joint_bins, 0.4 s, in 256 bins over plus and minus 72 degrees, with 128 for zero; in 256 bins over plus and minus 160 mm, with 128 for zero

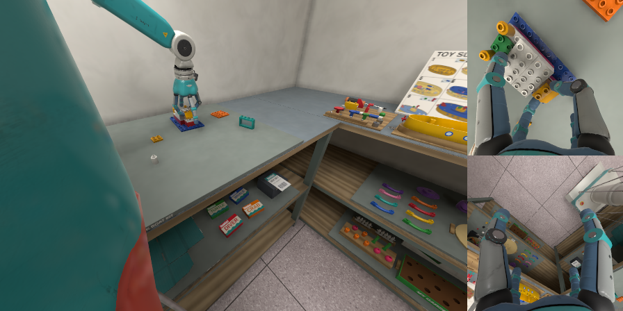R joints 72 73 -47 98 -83 108 133, 456 -360 299, 0 0 -100, 1 100 0, 126, tips 0 -73 123, 72 0 123, 0 72 123, -72 0 123. L joints 52 97 -82 89 -88 58 2, 361 642 70, 1 17 -99, 100 -8 -1, 25, tips 0 19 121, 75 0 122, 0 -20 122, -75 0 122. Torso joints 463. Base. Head 52 34. Camera 131 69 274, 51 65 -57, 78 -62 0

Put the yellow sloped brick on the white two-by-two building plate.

128 128 128 128 128 128 128 255 128 128 128 128 128 128 128 128 128 128 128 128 127 127 128 127 128 127 128 20 128 128 128 128 128 128 128 128 128 128 128 128 128 128 128 128 128 128
